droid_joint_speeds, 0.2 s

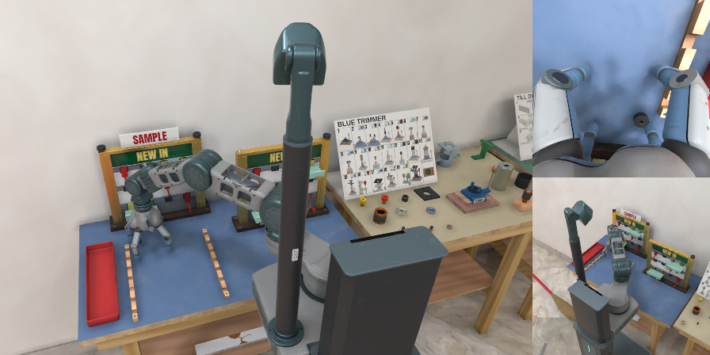R joints -30 -17 73 51 1 57 -7, 558 464 20, 0 0 -100, 58 81 0, 135, tips 0 -77 158, 77 0 158, 0 78 158, -78 0 158. Torso joints 594. Base. Camera -700 415 1096, 80 -24 -55, -28 -96 2

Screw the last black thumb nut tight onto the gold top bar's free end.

[0.02, -0.03, -0.04, 0.07, 0.00, -0.03, 0.00, 0.28, 0.000, 0.031, 0.000, -0.029, 0.000, 0.000, 0.000, -0.029, 0.000, 0.030, 0.000, 0.000, 0.000, 0.000, 0.000, 0.00]
